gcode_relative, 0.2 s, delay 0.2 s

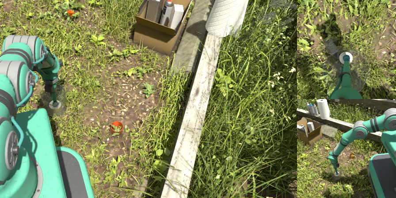R 223 590 40, 0 -1 -100, 87 -50 0, 40. Camera 199 -278 1257, 34 51 -79, 92 -37 15

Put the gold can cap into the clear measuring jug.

G91 G1 X0.0 Y-0.1 Z19.0
